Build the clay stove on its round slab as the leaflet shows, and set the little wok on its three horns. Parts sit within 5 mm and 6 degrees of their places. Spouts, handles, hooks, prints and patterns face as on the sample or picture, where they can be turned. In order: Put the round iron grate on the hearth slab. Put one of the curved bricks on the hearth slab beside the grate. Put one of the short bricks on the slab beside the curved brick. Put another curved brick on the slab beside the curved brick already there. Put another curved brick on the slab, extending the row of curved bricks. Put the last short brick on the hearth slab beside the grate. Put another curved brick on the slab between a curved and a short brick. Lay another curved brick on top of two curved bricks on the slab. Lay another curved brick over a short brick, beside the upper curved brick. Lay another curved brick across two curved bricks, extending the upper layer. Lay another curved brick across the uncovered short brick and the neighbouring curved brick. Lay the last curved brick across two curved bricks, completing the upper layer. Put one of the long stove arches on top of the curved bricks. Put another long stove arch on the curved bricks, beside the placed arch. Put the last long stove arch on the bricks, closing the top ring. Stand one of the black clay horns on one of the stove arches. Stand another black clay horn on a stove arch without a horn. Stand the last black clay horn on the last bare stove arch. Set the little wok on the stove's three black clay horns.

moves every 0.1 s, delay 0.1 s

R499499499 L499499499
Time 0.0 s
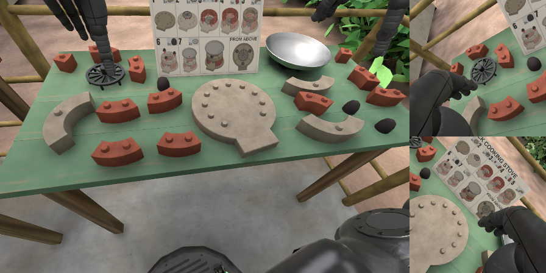C553 R556525329500600500457500590097t515488623i521606624m504606625r487607622l472604602e623522278 L457541330500600500543500410096t515512623i521394624m504394625r487393622l472396602e404511262 E475545

hold
Li501500500r500511501l500502501
L500499498i502500500m501500500r500542494l502524507
R500498498 Li502500500m502500500r502563467l506554496
Lr503551448l507561468
Lr502523457l505538455
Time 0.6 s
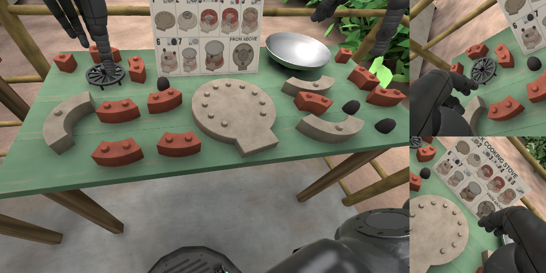C553 R556525329500600500457500590097t515488623i521606624m504606625r487607622l472604602e623522278 L457541329500600500543500410096t515512623i523395624m505394625r488438613l474423609e404511262 E475545

Ll501510466
L499499499l500499484
Lr500500498
R500506499500497500500 Lr500499496l501500496
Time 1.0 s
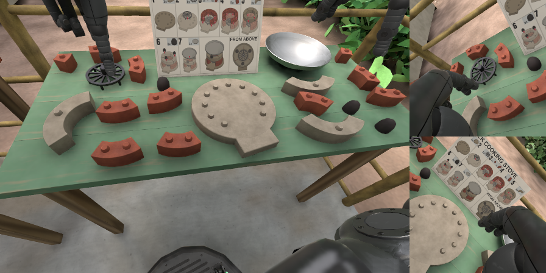C553 R556525329500600500457500590097t515488623i521606624m504606625r487607622l472604602e623522278 L457541329500600500543500410096t515512623i523394624m506394625r490461570l478461563e404511262 E475545

R501516500500493500500 Lr500500498
R502531501500486500500 Lr500500498
R502543502501480500500 Lr500500498
R502553503500476499500e479596544
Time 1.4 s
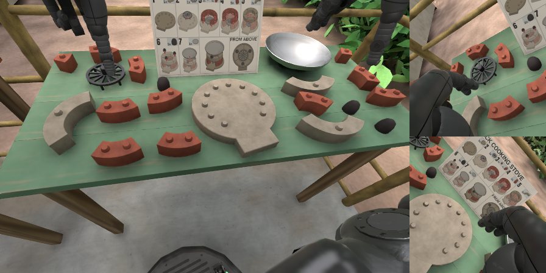C553 R556531329500600500450500586097t515488623i521606624m504606625r487607622l472604602e624532283 L457541330500600500543500410096t515512623i523394624m506394625r490460568l479461560e404511262 E475545

R503558503500474499500e477590524
R505561502500474499500e485575497
R505561501500473500500e491562482
R505556502500475499500e498542475
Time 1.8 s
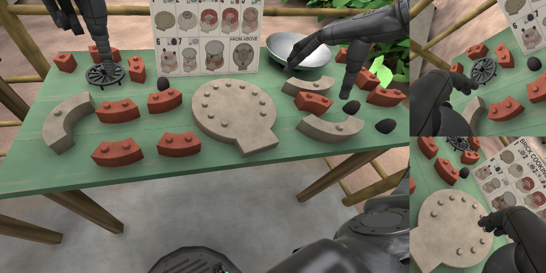C553 R557550330500600500427500568097t515488623i521606624m504606625r487607622l472604602e616567293 L457541329500600500543500410096t515512623i523394624m506394625r490460566l479461559e404511261 E475545

R504549502500478499500e503528473
R503540502501482499500e506515475
R502529501501487500500e505509481
R501519500500491500500
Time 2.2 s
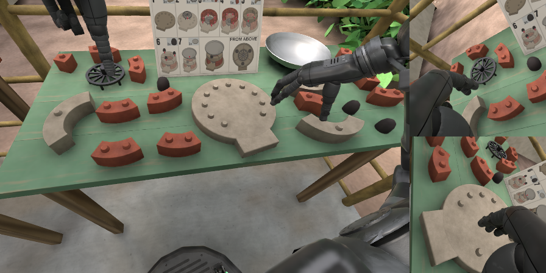C553 R559573332500600500408500540097t515488623i521606624m504606625r487607622l472604602e616580284 L457541329500600500543500410096t515512623i523394624m506394625r490460566l479461559e404511262 E475545

hold
R500501500
hold
hold
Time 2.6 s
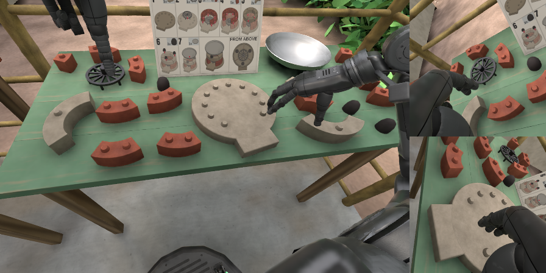C553 R560578332500600500405500532097t515488623i521606624m504606625r487607622l472604602e616581281 L457541329500600500543500410096t515512623i523394624m506394625r490460566l479461559e404511262 E475545

hold
hold
R499498498
R499497497
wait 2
R499498499
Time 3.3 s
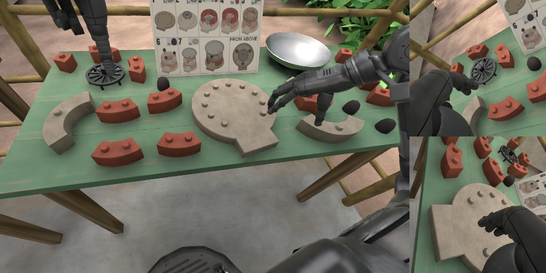C553 R560578332500600500405500532097t515488623i521606624m504606625r487607622l472604602e616581281 L457541330500600500543500410096t515512623i523394624m506394625r490460566l479461559e404511262 E475545

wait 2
Rr500499500
Ri501500500m501500500r500480501l501492504
Ri502500500m502500500r501448487l503463506
Ri502500500r502438457l507439486
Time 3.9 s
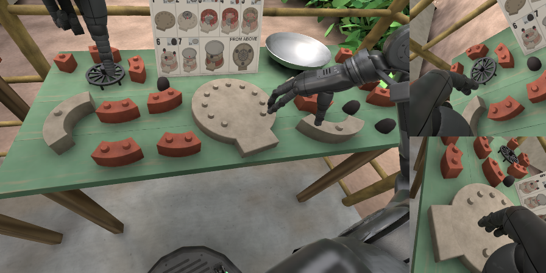C553 R560578332500600500405500532097t515488623i521606624m504606625r487601622l472603603e617581281 L457541330500600500543500410096t515512623i523394624m506394625r490460566l479461559e404511262 E475545

Rr502459447l506447460
Rr502486461l505474456
Rr501498487l500496474
Rr500500498l500500492
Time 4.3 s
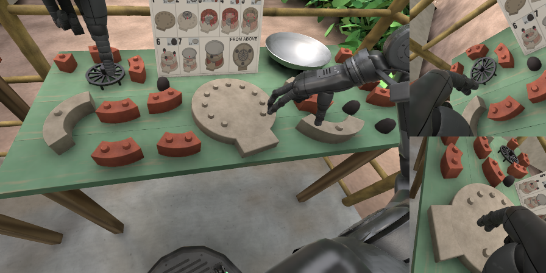C553 R560578332500600500405500532097t515488623i523606624m506606625r489540575l479539579e617581281 L457541330500600500543500410096t515512623i523394624m506394625r490460566l479461559e404511262 E475545

Rr500500498 B500499499
Rr500500498l501500498 B503492492
R500499499r500500498 B508480478
Rl500500498 B513465462
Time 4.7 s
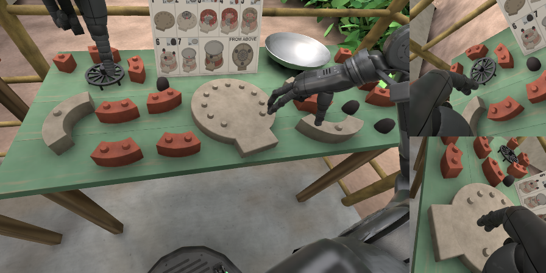C553 R560578332500600500405500532097t515488623i523606624m506606625r490540568l479538563e617581282 L457541330500600500543500410096t515512623i523394624m506394625r490460566l479461559e405511263 E475545

Rr500501499l500500498 B516454449
B517448444
B517449444
B516455451
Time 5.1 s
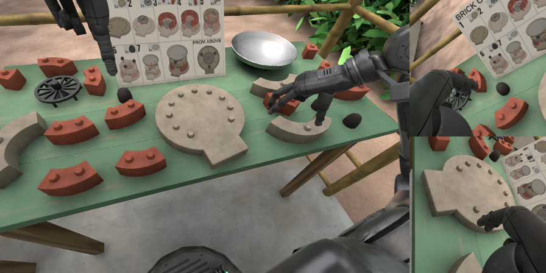C553 R560578332500600500405500533097t515488623i523606624m506606625r490540566l479539561e617581281 L457541330500600500543500410096t515512623i523394624m506394625r490460566l479461559e405511262 E475545

B512465462
B507479477
hold
hold
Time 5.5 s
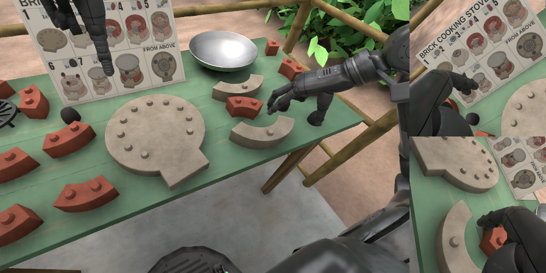C554 R559578331500600499405500532097t515488623i523606624m506606625r490540566l479539560e615581280 L456541329500600499543500410096t515512623i523394624m506394625r490460566l479461559e402510260 E475545

hold
hold
hold
hold
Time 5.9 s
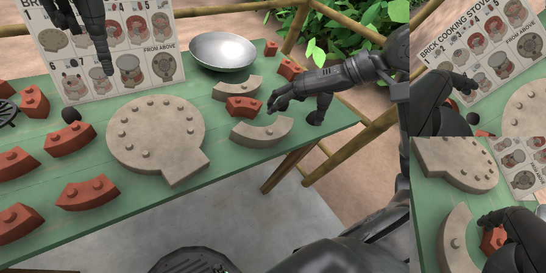C553 R560577332501600500405500532097t515488623i523606624m506606625r490540566l479539560e617581282 L456541329500600500543500410096t515512623i523394624m506394625r490460566l479461559e404511262 E475545

hold
hold
hold
hold
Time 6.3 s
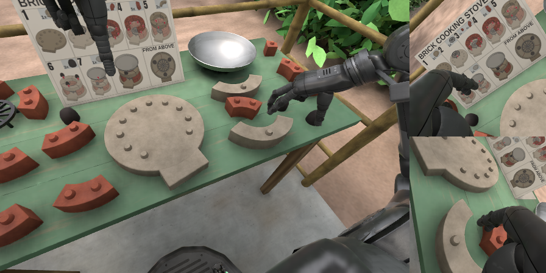C553 R560578332500600500405500532097t515488623i523606624m506606625r490540566l479539560e616581281 L457541329500600500543500410096t515512623i523394624m506394625r490460566l479461559e404511262 E475545

hold
E506501
E525502
E548504
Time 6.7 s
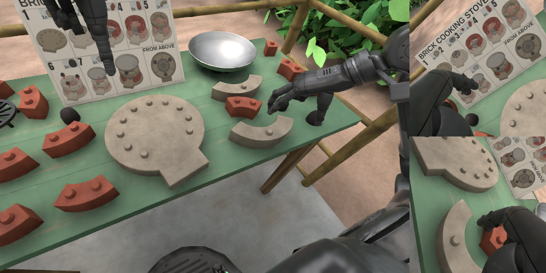C553 R560578332500600500406500533097t515488623i523606624m506606625r490540566l479539560e617581281 L457541330500600500542500409096t515512623i523394624m506394625r490460566l479461559e404511262 E475545

E559504
E548504
hold
hold
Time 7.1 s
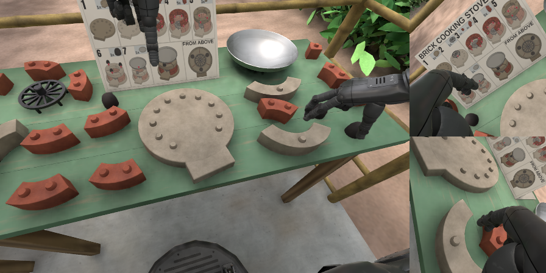C555 R579577318500600500414500550097t515488623i523606624m506606625r490540566l479539560e624580257 L477541336500600500524500403096t515512623i523394624m506394625r490460566l479461559e412510280 E486546

hold
hold
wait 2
R504499506500506500500t500502500i500495501m500498500 L488503502500497500500t500498500i500505501m500502500
R510499515500513500500t500507501i500490501m500493500 L475509507500495500500t500493501i500510501m500507500
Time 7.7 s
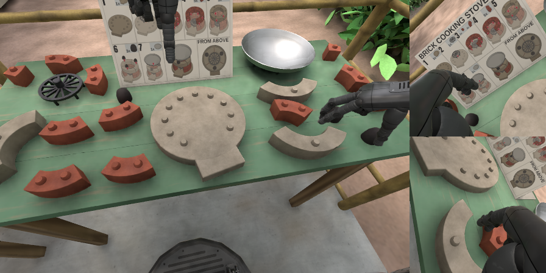C555 R582577315500600500416500554097t515488623i523606624m506606625r490540566l479539560e625580252 L482540337500600500520500402096t515512623i523394624m506394625r490460566l479461559e414510284 E489546

R518500527500523500500t500512501i501486501m500488500 L458516513500491500500t500489501i501514501m500512500
R522500534500529500500t500514501i501488500m500488500 L447520517500489500500t500486501i501512500m500512500
R526500540501533500500t500511500i500496500m500488500 L440523519500487500500t500488500i500511500m500512500e470515490
R528500541501535499500t500508500i500496500m500495500 L437525520500486500500t500489500i500511500m500512500
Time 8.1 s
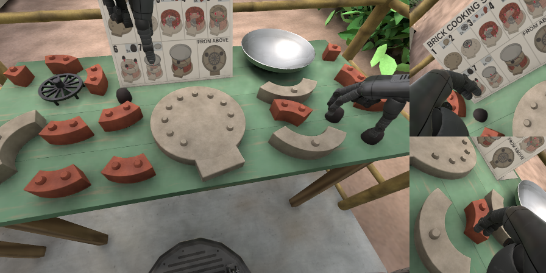C555 R588578323500600499432500574079t515500624i524591626m506595625r490540566l479539560e626578253 L468546341500600500530500405079t515501624i524409626m506405625r490460566l479461559e406514282 E489546

R528501542501535499500t500504500i500497500m500495500 L437524520501486500500t500488500i500512500m500512500
R529501542501536499500t500504500i500497500m500498500r500500499l500501499 L437524519501486500500t500487500i500510500m500512500
R528500542501536500500t500511500i500495500m500495500r500500497l500500498 L438524519500486500500i500505500m500505500
R527500541501535500500t500499500i500499500m501499500r500499500l500500499 L439524519500486500500t500497500i500503500m500505500e483514491
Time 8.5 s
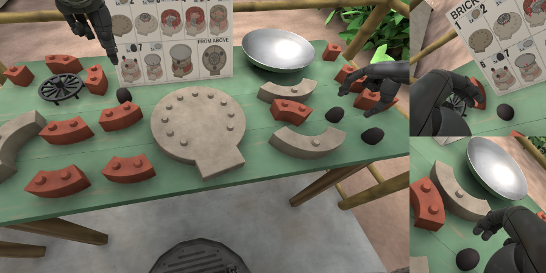C555 R599579340500600499472501596065t515507624i524587626m506588625r490540566l479539560e629571255 L445556349500600500547500412049t515486624i524423626m506420625r490460566l479461559e395521277 E489546

R524500538501531500500t500497500r500500501 L444522518500487500500t500502500i500501500m501500500e487512493
R522500532501527499500i500502500m500501500l500500501 L451518515501489500500t500495499i500504499m500504499e490509494
R522499528501526499500e499407509 L456517513501490501500t500499500i500500499m500502500
R525498531501529499500e485403521 L451518515501489501500t500494499i500502499m500503499
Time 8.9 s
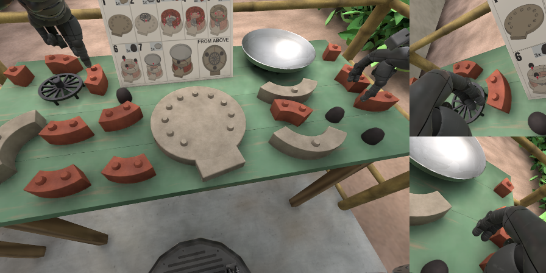C555 R609579355499600499513501599064t515508624i524586626m507586625r490540566l479539559e632550259 L423565356501600499561499421042t515482624i524426625m506424625r490460566l479461559e389526274 E489546

R525500538501532500500e472422539 L444522518500487500500t500501500i500498500m500500501
R526501543501535500500 L438525521500486500500
R526501544501535500500 L439525520500487500500
R526501543501535500500 L447526516501488500500
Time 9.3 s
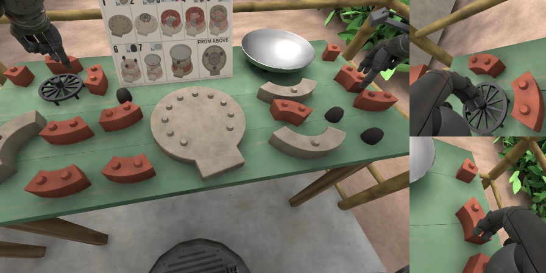C555 R619580369500600499552501586064t515507624i524586626m506586625r490540566l478539560e624519271 L403573364500600500573499432039t515480624i524426625m506425626r490460566l479461559e388531274 E489546

R527501542501535500500 L455525513501490501500i500500501
R524504537500532499500 L470523509501493501500
R520508531500527499500 L482520505
R514513523501520499500 L492512501501498500500
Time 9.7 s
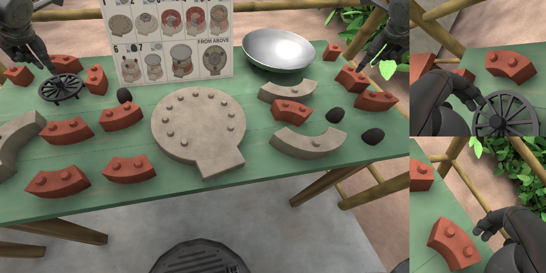C555 R630581384500600500584501554064t515507624i524586626m506586625r490540566l478539560e607516292 L385583369500600500582500443040t515481624i524426626m506425626r490460566l479461559e390537276 E489546

R509514514501513500500
R504509506
L500498498500500500500
hold
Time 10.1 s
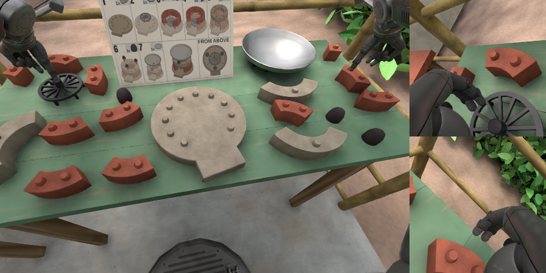C555 R634586391499600500593501536064t515507624i524586626m506586625r490540566l478539560e596525304 L383586369500600500583500444040t515481624i524426626m506425626r490460566l479461559e389539276 E489546

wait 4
L499499498
hold
hold
hold
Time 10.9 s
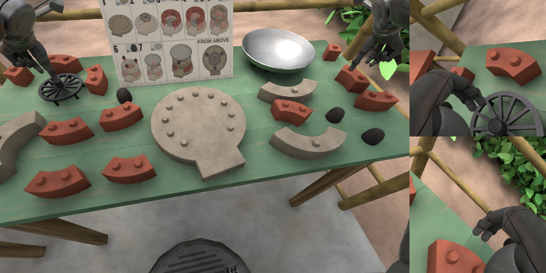C555 R634586392500600500593500536064t515507624i524586626m506586625r490540566l478539560e596526304 L383586369500600500583500444040t515481624i524426626m506425626r490460566l479461559e389539276 E489546

L501505498e501500501
L503512498t500498501i500504500m500504500e501503501
L503518498t500496501i500506500m500506500e501506502
L502520499t500495500i500506499m500506499
L500517499t500494500i500506500m500506500
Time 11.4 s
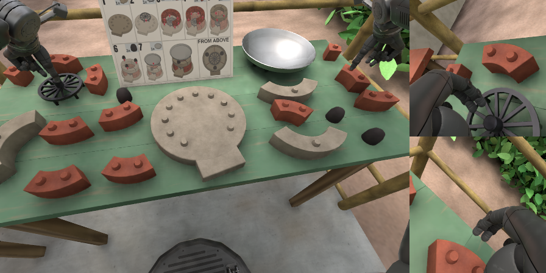C555 R634586392500600500593500536064t515507624i524586626m506586625r490540566l478539560e596525304 L384590369500600500583500444035t515479625i524429626m506429626r490460566l479461559e389540276 E489546

L500513498t500495500i500506500m500506500
L499506498t500495500m500505500
Lt500495500i500506500m500506500
Lt500495500i500501500m500506500
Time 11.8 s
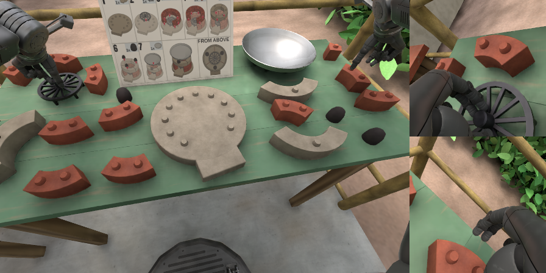C556 R634586391500600500593500536064t515507624i524586626m506586625r490540566l478539560e596525304 L384596369500600500583500444022t515473625i524436626m506436626r490460566l479461559e389542276 E489546

Lt500499500m500506500
L500500499t500498499i500502499m500501499
Lt501484495i499510497m500507496r500499499l500500499
Lt503472490i498515495m499511494r500500497l500500497
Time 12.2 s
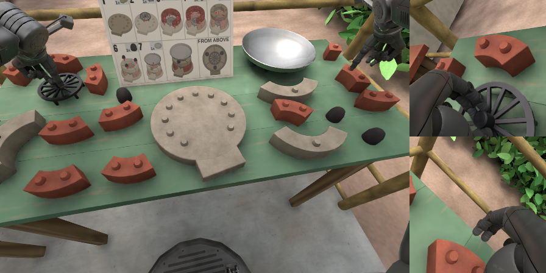C555 R634586391500600500593500536064t515507624i524586626m506586625r490540566l478539560e596525304 L384596369500600500583500444018t515472625i524437626m506440626r490460566l479461559e389542276 E489546

Lt503471489i497515495m499513494
L499498499t503471489i497515495r500500497l501499497
L499496499r500500497l501499498
L499484499l501499498
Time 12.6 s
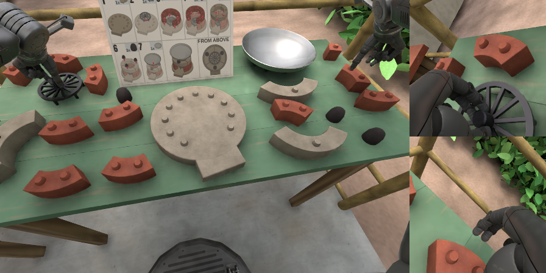C556 R634586391500600500593500536064t515507624i524586626m506586625r490540566l478539560e596525304 L384596369500600500583500444014t515469624i525439625m505441625r490460562l479460556e389542276 E489546

L501469498500501500500r500500497l500500498
L508450497500504500500t504469486i496518493m500514493l500500498
L519442493500508500500t505466484i496520492m500516492r500499497l500500498e500474497
L538452488500516500500t505463482i495521491m500517491l500499498e495478491
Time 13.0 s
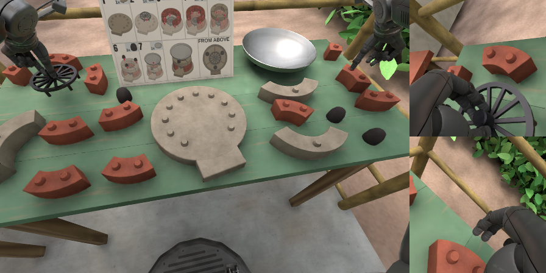C556 R634586391500600500593500536064t515507624i524586626m506586625r490540566l478539560e597525304 L386584368500600500581500441013t515468624i525439626m506441625r490460559l479460553e389538275 E489546

L556470483500524500500t505464482r500499498e491487488
L568489480500530500500m498518490r500499498l500499499e491496490
L570496479500531500500l500499499e494499494
L571500479500532499500e497500497
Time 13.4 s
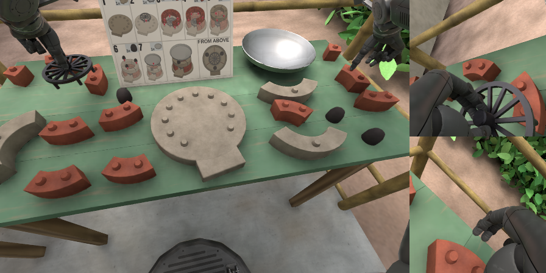C555 R634586392500600500593500536064t515507624i524586626m506586625r490540566l478539560e596526304 L407574363499600500559501419013t515468624i522438626m505441625r490459557l478459551e386533272 E489546

L571501479499532499500i498524490m502516491r499498499e501500501
L571500479500532499500
L571500479500531499500
L570500479500531499500t500465483m501514492
